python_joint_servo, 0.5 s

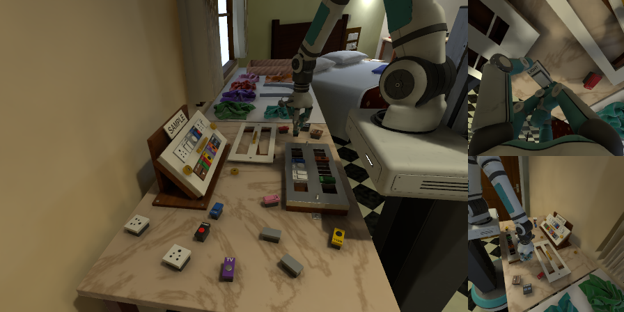R joints 55 21 129 0 30 48, 291 -325 872, 0 0 -100, -22 -97 0, 34, tips 0 -48 147, -20 7 91, 8 11 147, -9 11 147, 14 4 117. Torso joints 669. Base. Camera 378 646 1294, 17 -84 -51, -98 -17 -5
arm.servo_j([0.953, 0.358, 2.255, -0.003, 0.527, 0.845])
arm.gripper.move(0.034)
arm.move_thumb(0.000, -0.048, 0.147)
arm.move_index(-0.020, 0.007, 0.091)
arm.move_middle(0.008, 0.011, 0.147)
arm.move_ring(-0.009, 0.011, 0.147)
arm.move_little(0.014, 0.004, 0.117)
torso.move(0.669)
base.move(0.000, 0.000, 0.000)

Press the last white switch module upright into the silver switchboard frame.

arm.servo_j([0.859, 0.232, 2.429, 0.003, 0.478, 1.721])
arm.gripper.move(0.019)
arm.move_thumb(0.000, -0.042, 0.146)
arm.move_index(-0.020, 0.007, 0.093)
arm.move_middle(0.007, 0.006, 0.145)
arm.move_ring(-0.008, 0.007, 0.145)
arm.move_little(0.018, 0.006, 0.112)
